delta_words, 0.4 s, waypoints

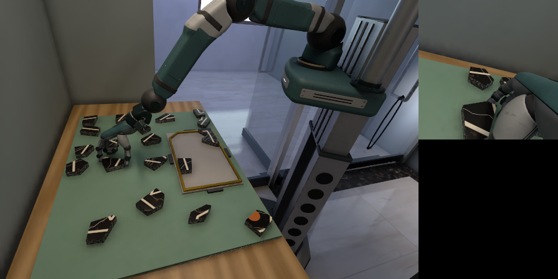R -260 484 546, -4 94 -35, -99 0 11, 46, tips 15 4 124, 15 87 125, 6 44 71. Base. Camera 515, 6 56 83, 99 -11 0

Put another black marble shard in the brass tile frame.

R left 1 near 1 tipaway 9 ccw 11 close 15t501512500i501487500m500500496 B500500500
